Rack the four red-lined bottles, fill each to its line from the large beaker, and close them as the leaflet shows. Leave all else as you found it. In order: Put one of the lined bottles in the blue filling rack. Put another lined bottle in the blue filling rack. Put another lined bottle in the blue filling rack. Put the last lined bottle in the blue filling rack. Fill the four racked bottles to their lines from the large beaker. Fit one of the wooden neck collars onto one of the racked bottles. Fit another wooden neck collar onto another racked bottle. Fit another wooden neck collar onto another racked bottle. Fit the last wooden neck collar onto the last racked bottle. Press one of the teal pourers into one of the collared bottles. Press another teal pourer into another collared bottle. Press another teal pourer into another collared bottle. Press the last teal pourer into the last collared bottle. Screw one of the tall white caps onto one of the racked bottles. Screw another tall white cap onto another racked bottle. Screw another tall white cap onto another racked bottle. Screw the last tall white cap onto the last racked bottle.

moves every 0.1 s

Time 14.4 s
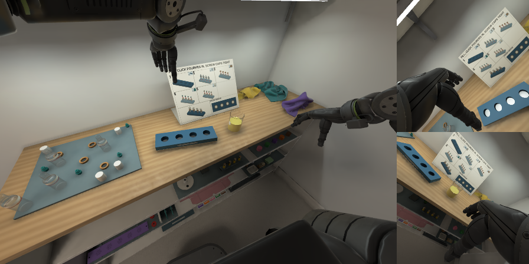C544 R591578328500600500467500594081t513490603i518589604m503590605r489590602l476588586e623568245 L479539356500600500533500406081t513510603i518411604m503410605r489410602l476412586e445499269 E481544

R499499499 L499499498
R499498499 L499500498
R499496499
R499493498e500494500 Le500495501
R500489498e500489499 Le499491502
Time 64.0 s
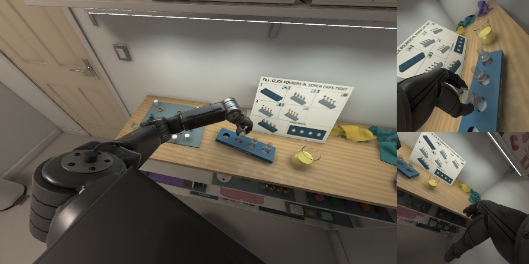C552 R635575221500600500553500585081t513490603i518589604m503590605r489590602l476588586e589565144 L555631351500600500406500466029t512484604i520443605m505442606r491465547l482465543e461595326 E532552

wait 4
L498499500
L497499500
hold
hold
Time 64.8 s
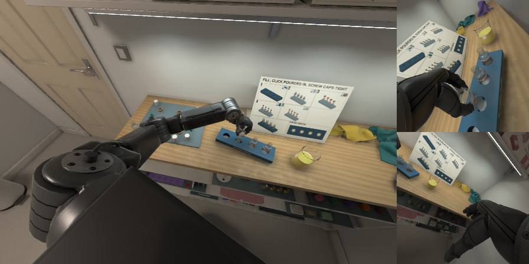C552 R635575221500600500553500585081t513490603i518589604m503590605r489590602l476588586e589565144 L555631351500600500406501466029t512484604i520443605m505442606r491465547l482465543e461595326 E532552

hold
L499499500
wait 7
L499501499
L499504499502500501500
L499506498
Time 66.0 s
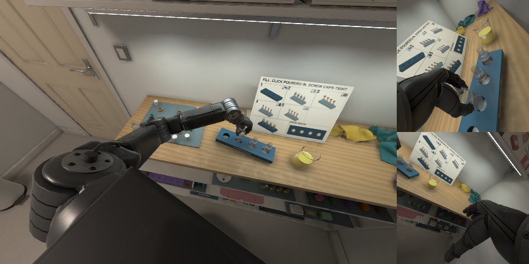C552 R635575221500600500553500585081t513490603i518589604m503590605r489590602l476588586e589565144 L555631351500600501406500466029t512484604i520443605m505442606r491465547l482465543e461595326 E532552

L499507498503500501500
L499507499
L499507499
L499508500501500500500
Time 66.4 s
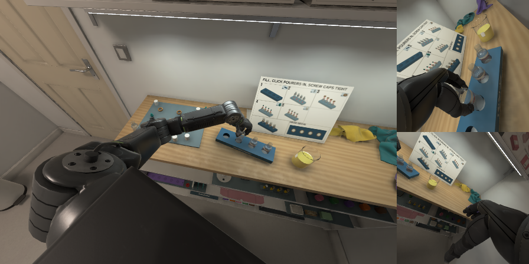C552 R635575221500600500553500585081t513490603i518589604m503590605r489590602l476588586e589565144 L555633351499600503406500466029t512484604i520443605m505442606r491465547l482465543e461596325 E532552

L499508499
L499508500
L499507499
L498507500
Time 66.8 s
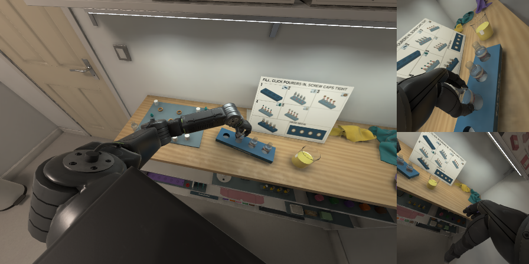C552 R635575221500600500553500585081t513490603i518589604m503590605r489590602l476588586e589565144 L555636351499600504406501466029t512484604i520443605m505442606r491465547l482465543e461597324 E532552

L498507499
L498507500
L499508500
L499508500
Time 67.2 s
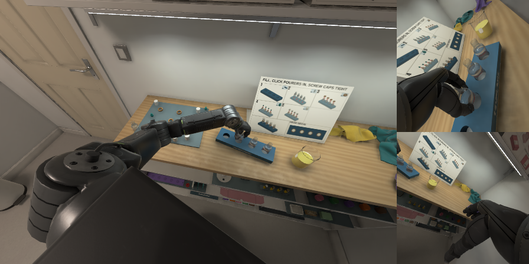C552 R635575221500600500553500585081t513490603i518589604m503590605r489590602l476588586e589565144 L555638351499600504406500466029t512484604i520443605m505442606r491465547l482465543e461597324 E532552

L499507499
hold
hold
hold
Lt502486497i499506499r500499500
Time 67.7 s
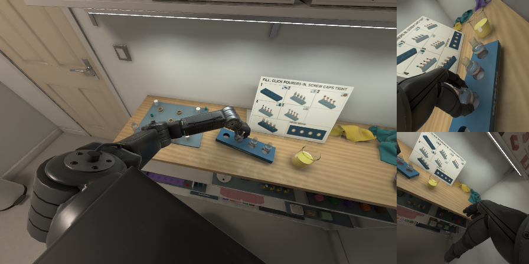C552 R635575221500600500553500585081t513490603i518589604m503590605r489590602l476588586e589565144 L555640351499600504406501466029t512484604i520443605m505442606r491465547l482465543e461598323 E532552

L499499500t501494499i500502500m500503499
L499498500t500501500i500499500m500499500r500501500
L499495500r500501500
L499488500t499502500i500498500m500498500
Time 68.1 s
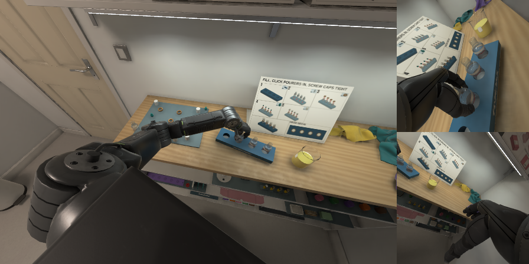C552 R635575221500600500553500585081t513490603i518589604m503590605r489590602l476588586e589565144 L555640351499600504406501466032t513486604i520442605m505441606r491465547l482465543e461598323 E532552

L498479500t500502500i500498500m500498500
L498464499t500504500i500496500m500496500
L495453500t500508500i500489500m500489500r500501502l500500502
L480453502t500505500m500490499r500501505l500501503
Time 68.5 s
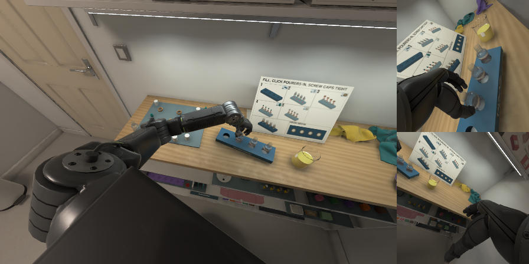C552 R635575221500600500553500585081t513490603i518589604m503590605r489590602l476588586e589565144 L555631351499600504406501466042t513490604i520436605m505435606r491466548l482465543e461595325 E532552

L460462505t500502500m500494499l500502505
L442476507l500501503
L431488509r500500502l500500503
L426495509r500500502
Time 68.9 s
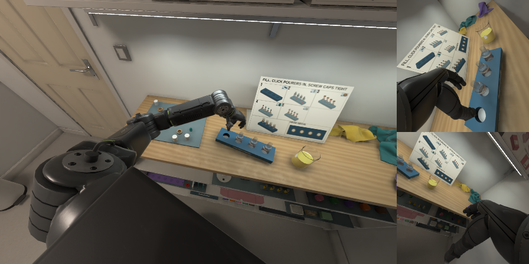C552 R635575221500600500553500585081t513490603i518589604m503590605r489590602l476588586e589565144 L542622353500600504406501466050t513492604i520430605m505429605r491466552l481467548e448592327 E532552

L426499509e431481491
L433500508r500500502l501500501
L441500507
L454500505
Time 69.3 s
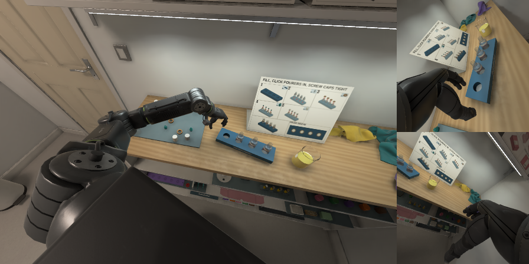C552 R635575221500600500553500585081t513490603i518589604m503590605r489590602l476588586e590565144 L521622356500600504406501466050t513492604i520430605m505429605r492466555l482467549e429586324 E532552

L465500504l500501501
L479499502
L488500501
hold
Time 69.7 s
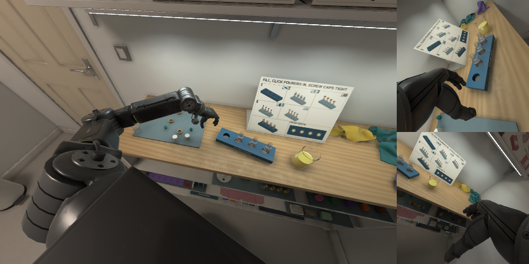C552 R635575221500600500553500585081t513490603i518589604m503590605r489590602l476588586e590564144 L513622357500600504406501466050t513492604i520430605m505429605r492466555l482468550e421583322 E532552

hold
hold
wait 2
L498500501500499499500
L495501503499497498500e498505496
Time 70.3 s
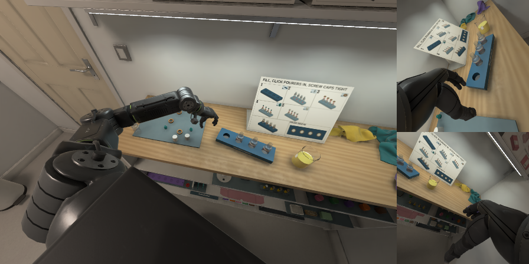C552 R635575221500600500553500585081t513490603i518589604m503590605r489590602l476588586e590565144 L512622357500600504406501466050t513492604i520430605m505429605r492466555l482468550e421582322 E532552

L490502507497494497500e495510491
L483504511496491495500e492515486
L474506515495487494500e488519480
L463509519495484493500e483521474
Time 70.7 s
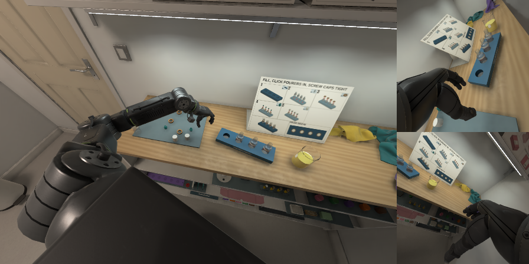C552 R635575221500600500553500585081t513490603i518589604m503590605r489590602l476588586e590564144 L507623361505600499410504457050t513492604i520430605m505429605r492466555l482468550e419586319 E532552

L450512522494480493500e479522467
L436515525494477494500e476520462
L421517526495474496500e473517457
L407518525495472498500e470513453
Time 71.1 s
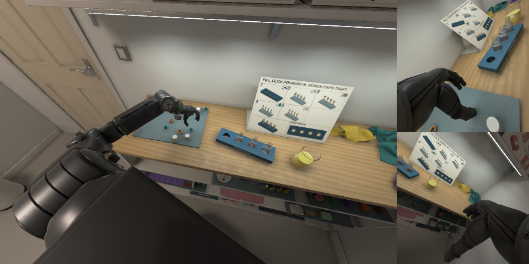C552 R635575221500600500553500585081t513490603i518589604m503590605r489590602l476588586e590565144 L489628368512599495423506437050t513492604i520430605m505429605r492466555l482468550e412592308 E532552

L393517521496471500500e468507451
L383514516497470503500e466501450
L377509509499471505500e467494450
L377502503500472507500e468488453
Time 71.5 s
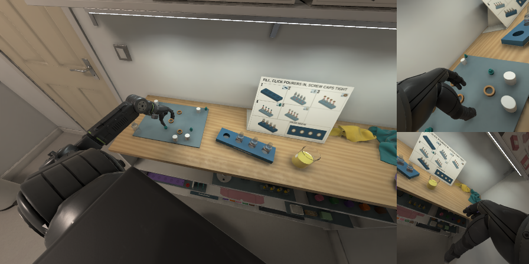C552 R635575221500600500553500585081t513490603i518589604m503590605r489590602l476588586e590565144 L455632373513599496446503416050t513492604i520430605m505429605r492466555l482468550e402594293 E532552

L382495498501475509500e471483457
L393490495501478510500e475481463
L408487493502481510500e479481469
L426486493502485508500e483482476
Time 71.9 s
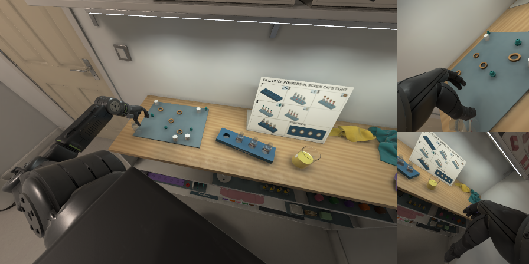C552 R635575221500600500553500585081t513490603i518589604m503590605r489590602l476588586e590564144 L422629372505600499466501406050t513492604i520430605m505429605r492466555l482468550e394589281 E532552

L446488493501489507500e488486483
L466491495e493490490
Le496494495
hold
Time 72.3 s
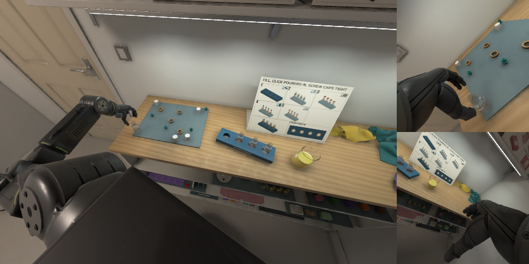C552 R635575221500600500553500585081t513490603i518589604m503590605r489590602l476588586e590565144 L411627371501600500473500404050t513492604i520430605m505429605r492466555l482468550e391586276 E532552

hold
hold
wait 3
L502500500
hold
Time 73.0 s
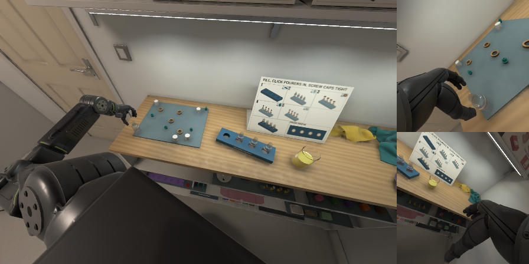C552 R635575221500600500553500585081t513490603i518589604m503590605r489590602l476588586e590564144 L411626371500600500474500404050t513492604i520430605m505429605r492466555l482468550e391585276 E532552

hold
hold
hold
L502505499
L503512499
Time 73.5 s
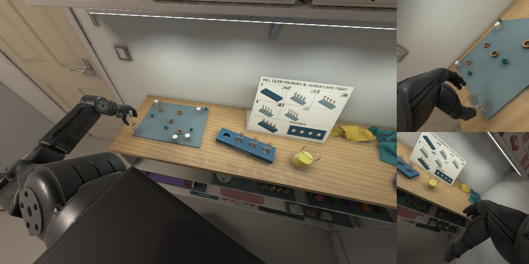C552 R635575221500600500553500585081t513490603i518589604m503590605r489590602l476588586e590564144 L412627371500600500473500404050t513492604i520430605m505429605r492466555l482468550e391585276 E532552

L504523498
L504530498
L502531499501500500500
L501528500
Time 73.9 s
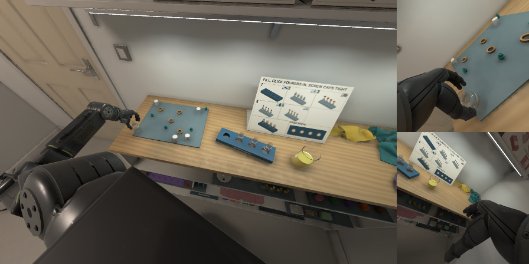C552 R635575221500600500553500585081t513490603i518589604m503590605r489590602l476588586e590564144 L413636371500600500473500404050t513492604i520430605m505429605r492466555l482468550e392588276 E532552

L500520500
L500513500
L500507499
hold
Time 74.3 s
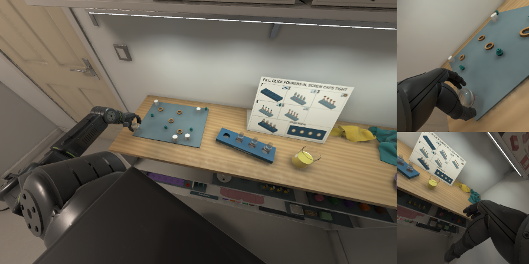C552 R635575221500600500553500585081t513490603i518589604m503590605r489590602l476588586e590564144 L413640371500600500473501404050t513492604i520430605m505429605r492466555l482468550e393589276 E532552

hold
hold
Lt500497500i500503500m500503500
Lt500495500i500505500m500505500
Lt500495500m500505500
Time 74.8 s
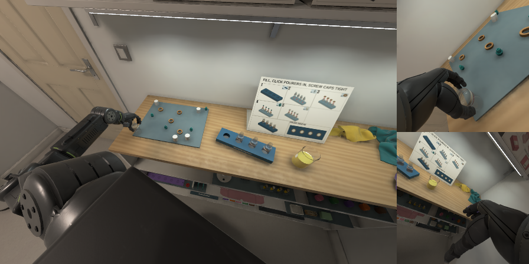C552 R635575221500600500553500585081t513490603i518589604m503590605r489590602l476588586e590564144 L413640371500600501473501404043t513489604i520433605m505433605r492466555l482468550e393590276 E532552

Lt500495500i500505500m500505500
Lt500496500i500505500m500505500
Lt500496500i500505500m500505500
Lt500496500i500505500m500505500
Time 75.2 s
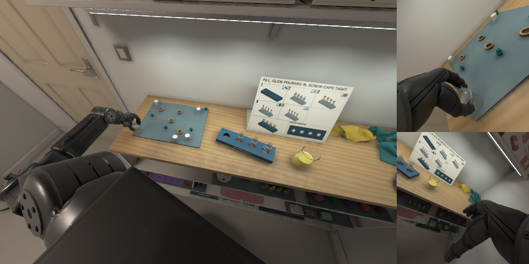C552 R635575221500600500553500585081t513490603i518589604m503590605r489590602l476588586e590564144 L413640371500600501473501404033t513485605i520439605m505439605r492466555l482468550e393590276 E532552

Lt500496500i500505500m500505500
Lt500501500i500505500m500499500
Li500506500m500499500
Lt500496499i499501499m500502499
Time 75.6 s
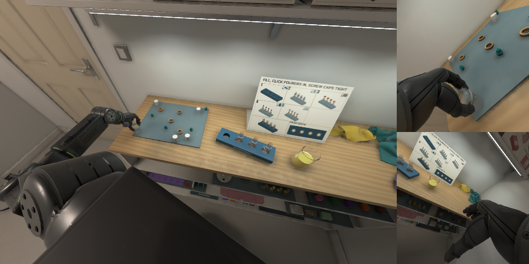C552 R635575221500600500553500585081t513490603i518589604m503590605r489590602l476588586e590564144 L413640371500600501473501404032t513486605i520443606m505439605r492466555l482468550e393590276 E532552

Lt501489498i499502499m500505499r500500499l500499499
L500498500t501488498m500505499r500500497l501500498
L501489500500501500500t500492499l501500498
L505479499500503500500t500491499i500505499m500505499l501500498
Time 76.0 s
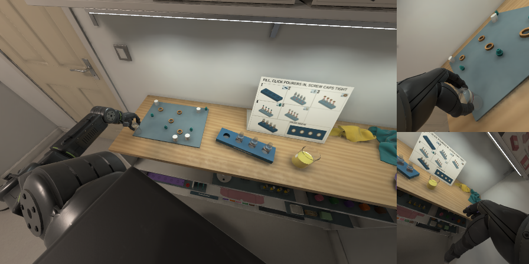C552 R635575221500600500553500585081t513490603i518589604m503590605r489590602l476588586e590564144 L413639371500600501473501404030t513483604i520442605m505440605r492467553l482467548e393589276 E532552

L517469498500505500500t500490499r500500498l501500498
L531465497500508500500m500506498r500500498
L548467496500511500500r500500498l500500498
L560472495500513500500t501489498i499505499r500500498l500500498
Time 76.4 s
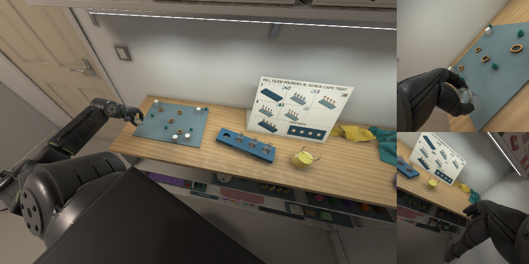C552 R635575221500600500553500585081t513490603i518589604m503590605r489590602l476588586e590564144 L423629370500600501465501406029t513483605i521443605m505440605r492467551l482467546e392587277 E532552

L569480494499513500500t501487497i499506499m500507498r500500498e500489522
L573485493499514500500t501485497r500499498l500499498e501487528
L575490493499514500500t501486497i499506498
L576493493500514499500
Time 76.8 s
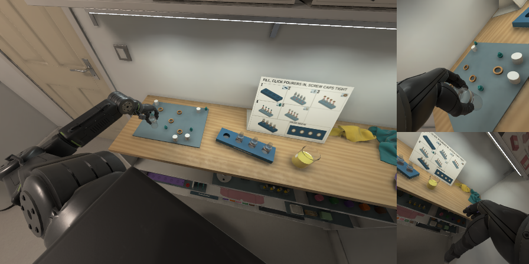C552 R635575221500600500553500585081t513490603i518589604m503590605r489590602l476588586e590564144 L444624368499600500452500412029t513483605i520443605m506440605r492466548l482466544e392583285 E532552

L577494493500514499500r500499499l500499499
L577495493500514499500
L576495492500514499500
L574495492500514499500e526495545
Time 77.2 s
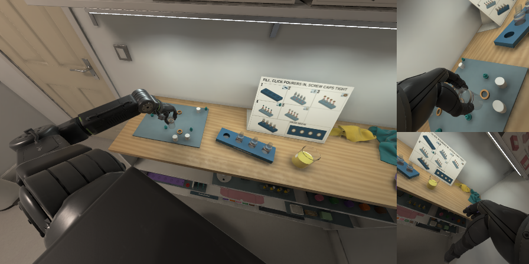C552 R635575221500600500553500585081t513490603i518589604m503590605r489590602l476588586e590564144 L465623366499600500441500419029t513483605i520443605m506440605r492465548l482465543e395577299 E532552

L573495493500513499500r499499499e535518538
L574494493500514499500e546537533
L577494493500514499500
L579493493500515499500
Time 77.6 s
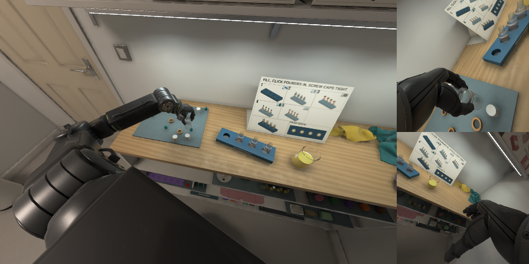C552 R635575221500600500553500585081t513490603i518589604m503590605r489590602l476588586e590564144 L490622364499600500429499429029t513483605i520443605m506440605r491464547l482465543e407585309 E532552

L579493493500515499500e562530531
L579494493501515499500e561517532
L578496493501515499500e559506532
L577498493501514499500e561504528
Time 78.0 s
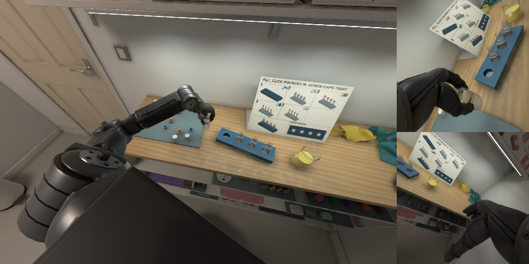C552 R635575221500600500553500585081t513490603i518589604m503590605r489590602l476588586e590564144 L514620362499600500419499441029t513483605i520443605m506440605r491464547l482465543e426592319 E532552

L574504493501514500500
L571510493500513500500
L559519494500512499500
L546525495500510499500
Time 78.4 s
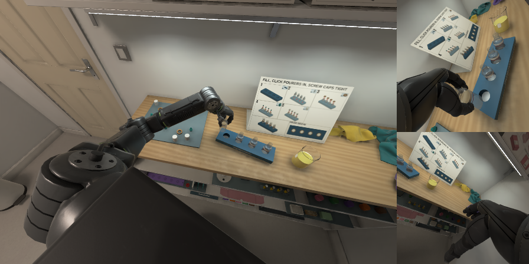C552 R635575221500600500553500585081t513490603i518589604m503590605r489590602l476588586e589565144 L535624360499600499412499453029t513483605i520443605m506440605r491464547l482465543e444595324 E532552

L529527497501508499500
L515525498
L505518499501503499500
Lt500488498i499505500m499507498r500499500
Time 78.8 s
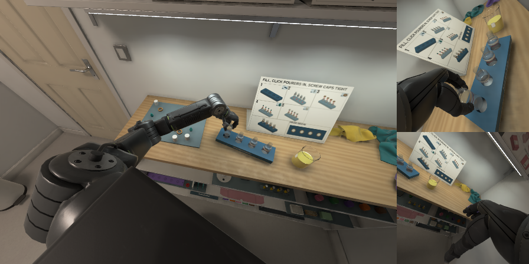C552 R635575221500600500553500585081t513490603i518589604m503590605r489590602l476588586e589565144 L541631360499600500409499458029t513483605i520443605m506440605r491464547l482465543e451597323 E532552

Lt500490498i499504499m499506498
hold
hold
hold
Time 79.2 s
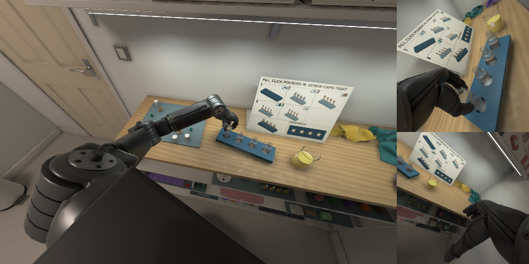C552 R635575221500600500553500585081t513490603i518589604m503590605r489590602l476588586e589565144 L541632360500600500409500458029t513483605i520443605m505441605r491464547l482465543e450598323 E532552

hold
hold
L498499499
L497499499
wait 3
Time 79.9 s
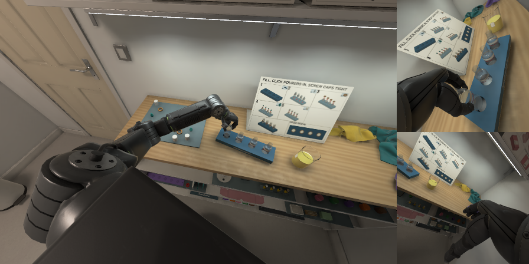C552 R635575221500600500553500585081t513490603i518589604m503590605r489590602l476588586e589565144 L540632360500600500409500458029t513483605i520443605m505441605r491464547l482465543e450598323 E532552

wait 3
L499499500
hold
hold
L499500499
L499503498501500500500
L498505497502500500500
L498506497503500500500
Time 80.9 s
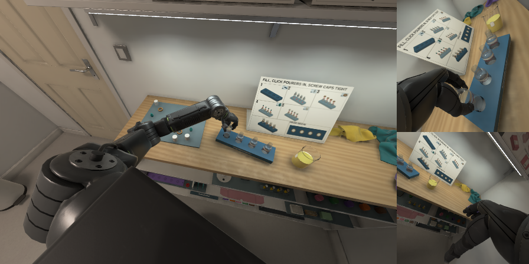C552 R635575221500600500553500585081t513490603i518589604m503590605r489590602l476588586e589565144 L540632359500600501409500458029t513483605i520443605m505441605r491464547l482465543e450598323 E532552

L498507497
L499508498
L499508499501500500500t499490498
L499508500
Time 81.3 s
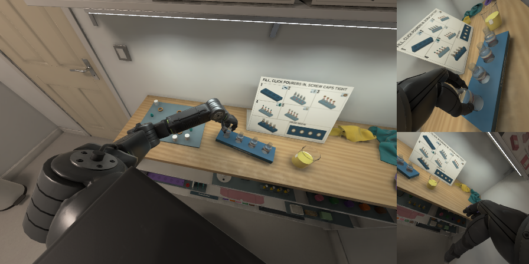C552 R635575221500600500553500585081t513490603i518589604m503590605r489590602l476588586e589565144 L540635359500600503409501458029t513483605i520443605m505441605r491464547l482465543e449599322 E532552

L499507500
L499507499
L498507499
L498508499
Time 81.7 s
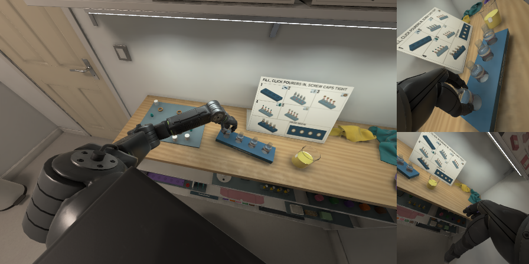C552 R635575221500600500553500585081t513490603i518589604m503590605r489590602l476588586e589565144 L540637359500600503409501458029t512483604i520443605m505441605r491464547l482465543e450600321 E532552

L498508500
L499508500
L499507500
L499505499
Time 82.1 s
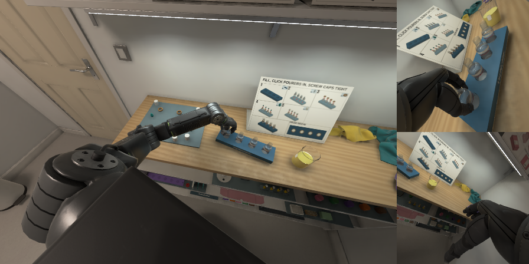C552 R635575221500600500553500585081t513490603i518589604m503590605r489590602l476588586e589565144 L540640359500600503409501458029t512484604i520443605m505441605r491464547l482465543e450601321 E532552

hold
hold
L499500500
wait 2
Lt500491499i500503500m500505499
L499499500t500496500i500501500m500502500
L498497500t500501500i500499500m500499500
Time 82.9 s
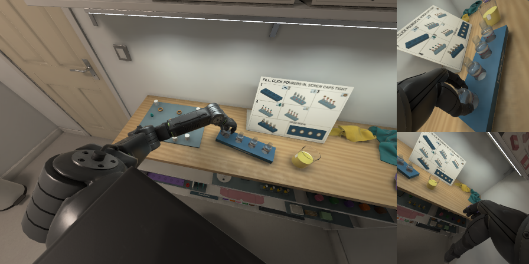C552 R635575221500600500553500585081t513490603i518589604m503590605r489590602l476588586e589565144 L540640359500600503409501458030t512484605i520443605m505440605r491464547l482465543e450601321 E532552

R498500501 L498495500t500501500
R498503505503502501500 L498489500t500502500i500498500m500498500
R497508511506505503500 L499480500t500502500i500497500m500498500
R495515520510508504500e500514504 L498467500t500504500i500495500m500495500
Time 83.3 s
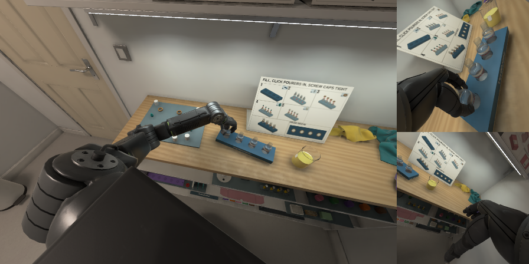C552 R635576222499600502555499584081t513490603i518589604m503590605r489590602l476588586e589565144 L540638359500600504409501458034t512486605i520441605m505438605r491464547l482465543e449600321 E532552

R494520527513510506500e500519505 L494457503t500507500i500490500m500491500r500500503l501502502
R493525534516512507500e500526507 L478460512499501500500t500505500i500491500r500502505l500501504
R492528538518514508500e499531509 L461470523499502500500r501503504l500501503
R491529540520515508500e497533510 L447484532499503500500t501501500i500497500r500501504l500500502
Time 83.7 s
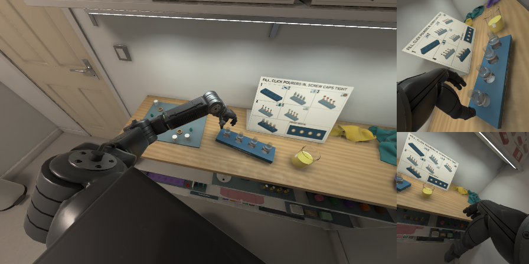C552 R633583232493598517564492576081t513490603i518589604m503590605r489590602l476588586e589571146 L535626362500600503409501459049t512492605i520431605m505430605r492466551l482467546e446596324 E532552

R490530542521516508500e497524508 L440493537499504500500r500501504l500500501
R491531542521516509500e498517506 L437499538499504500500r500500503l500500501
R491532542521516509500 L437501539499503500500l500500501
R491532541521516509500 L437502539499503500500r500500501l501500501
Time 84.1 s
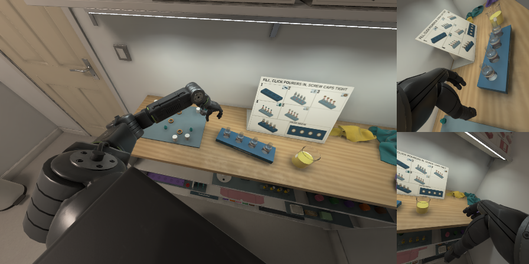C552 R631592245489592538577484561081t513490603i518589604m503590605r489590602l476588586e589578148 L518625373500600502407501462050t513492605i520429605m505429605r492466555l482467547e434590324 E532552

R491532541521516509500 L437502539499503500500l501500501
R490532541521516509500 L437503539499503500500l500500501
R490532541520516509500 L437503539499503500500l500500502
R490533542520516508500 L438503538500503500500
